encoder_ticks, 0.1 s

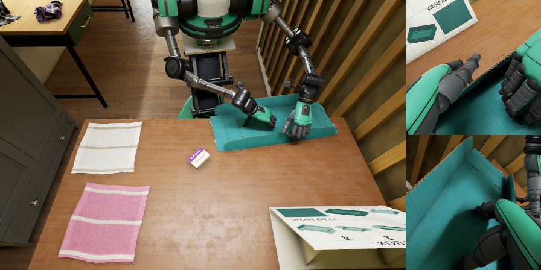R joints 63 -1 -50 59 66 -71 -46, 542 131 14, 2 4 -100, 5 100 4, 96, tips 16 -13 123, 21 106 124, 4 107 125, -13 107 122, -28 104 102. L joints 48 45 -35 87 60 -62 14, 609 236 37, -4 -22 -97, -98 20 0, 0, tips 64 -96 80, 24 -82 105, 4 -84 111, -13 -78 106, -31 -68 91. Torso joints 229. Base. Camera 1051 -212 774, -54 9 -84, 17 99 0
2763,2031,1476,2724,2796,1242,1521,96,16,-13,123,21,106,124,4,107,125,-13,107,122,-28,104,102,2596,2559,1653,3042,2731,1338,2211,0,64,-96,80,24,-82,105,4,-84,111,-13,-78,106,-31,-68,91,229,0,0,2048

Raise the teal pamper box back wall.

2747,2028,1478,2699,2803,1261,1494,89,18,9,128,21,106,124,5,99,127,-13,107,122,-28,104,102,2572,2577,1659,3071,2733,1340,2222,0,64,-96,80,24,-76,104,4,-84,111,-13,-78,105,-32,-68,90,228,0,0,2048
